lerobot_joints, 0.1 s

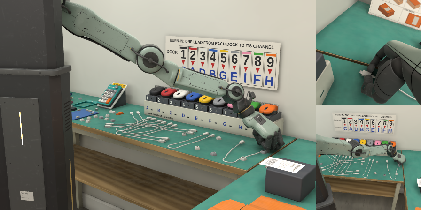R joints 75 52 21 -26 -40 73, 261 -784 1, 29 -16 -94, -59 -81 -4, 1, tips 23 42 128, 24 70 131, 8 54 75, -14 51 68. Torso joints 635. Base. Camera -1298 -671 552, 95 20 -24, 21 -98 0
{"j1.pos": 74.8, "j2.pos": 52.2, "j3.pos": 20.8, "j4.pos": -26.0, "j5.pos": -40.2, "j6.pos": 73.2, "grip.pos": 1, "thumb_x.pos": 22.5, "thumb_y.pos": 42.2, "thumb_z.pos": 128.2, "index_x.pos": 24.2, "index_y.pos": 70.2, "index_z.pos": 130.6, "middle_x.pos": 8.1, "middle_y.pos": 54.4, "middle_z.pos": 75.2, "ring_x.pos": -13.6, "ring_y.pos": 51.4, "ring_z.pos": 67.5, "t1.pos": 635.3, "forward.pos": 0.0, "left.pos": 0.0, "turn_left.pos": 0.0}

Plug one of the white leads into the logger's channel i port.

{"j1.pos": 74.8, "j2.pos": 52.4, "j3.pos": 20.1, "j4.pos": -26.4, "j5.pos": -39.7, "j6.pos": 73.7, "grip.pos": 0, "thumb_x.pos": 22.5, "thumb_y.pos": 46.2, "thumb_z.pos": 126.2, "index_x.pos": 25.3, "index_y.pos": 65.2, "index_z.pos": 127.6, "middle_x.pos": 8.2, "middle_y.pos": 53.7, "middle_z.pos": 75.5, "ring_x.pos": -13.6, "ring_y.pos": 50.6, "ring_z.pos": 67.9, "t1.pos": 635.3, "forward.pos": -0.1, "left.pos": 0.0, "turn_left.pos": 0.0}
